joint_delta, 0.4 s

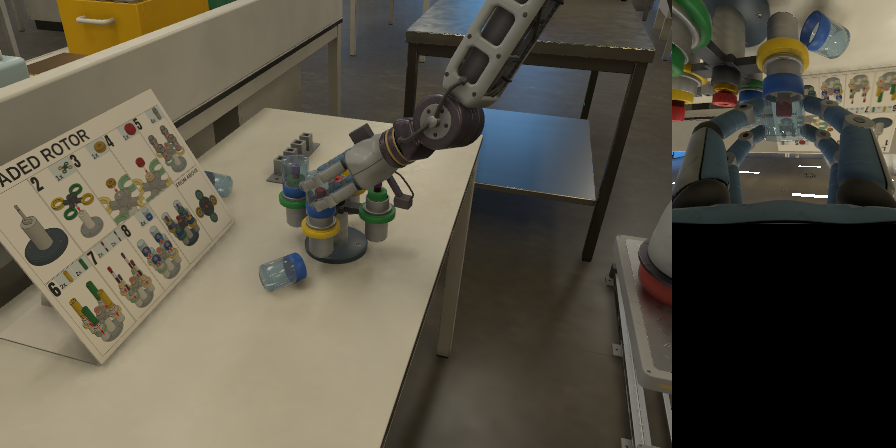R joints -12 23 132 -143 31 71, 880 46 168, 79 -15 -60, 19 98 0, 41, tips 18 -28 146, 18 28 146, -18 27 146, -18 -27 146. Torso joints 385. Base. Camera 611 827 601, 25 -81 -52, -95 -30 0

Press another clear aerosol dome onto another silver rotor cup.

R500508501492506509485t500516495i500476492m500476492r500524492
